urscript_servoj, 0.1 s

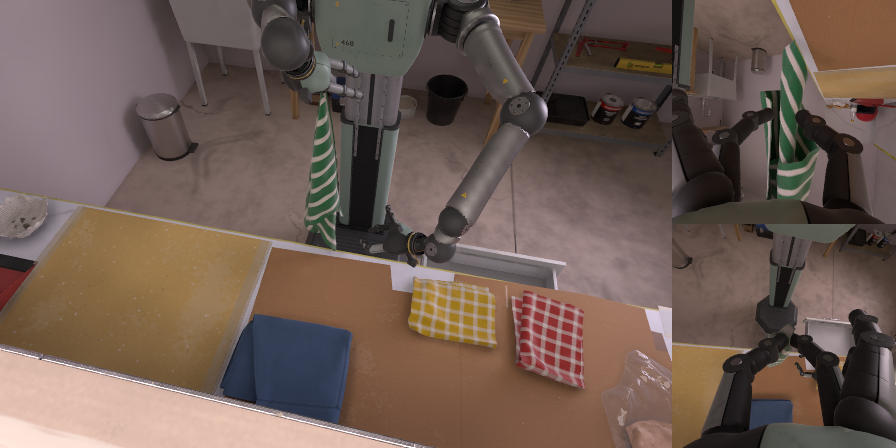R joints 140 2 -147 71 -2 109 108, 482 -48 1449, -64 5 -76, -14 97 18, 0, tips 0 -4 144, 23 78 145, 0 7 149, -23 87 141. L joints 82 32 -125 69 -22 61 -56, 524 96 1018, -37 -77 -52, 90 -43 -1, 24, tips 0 23 145, 23 -101 130, 0 -19 146, -23 -101 131. Torso joints 926. Base. Camera 1223 149 1979, -59 -13 -79, -22 98 1
servoj([2.4428, 0.0397, -2.5681, 1.2390, -0.0344, 1.8938, 1.8846]) # right
rq_move(255) # right
set_thumb([0.000, -0.004, 0.144]) # right
set_index([0.023, 0.078, 0.145]) # right
set_middle([0.000, 0.007, 0.149]) # right
set_ring([-0.023, 0.087, 0.141]) # right
servoj([1.4306, 0.5598, -2.1743, 1.1976, -0.3898, 1.0703, -0.9731]) # left
rq_move(206) # left
set_thumb([0.000, 0.023, 0.145]) # left
set_index([0.023, -0.101, 0.130]) # left
set_middle([0.000, -0.019, 0.146]) # left
set_ring([-0.023, -0.101, 0.131]) # left
set_torso([0.926])
set_base([0.000, 0.000, 0.0000])

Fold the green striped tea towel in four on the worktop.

rq_move(254) # right
set_thumb([0.000, 0.018, 0.130]) # right
set_middle([0.000, -0.033, 0.121]) # right
set_ring([-0.023, 0.088, 0.140]) # right
servoj([1.3937, 0.5632, -2.1550, 1.1910, -0.3684, 1.1048, -0.9819]) # left
rq_move(203) # left
set_index([0.023, -0.102, 0.129]) # left
set_middle([0.000, -0.021, 0.147]) # left
set_ring([-0.023, -0.102, 0.128]) # left
set_base([0.000, 0.000, -0.0001])
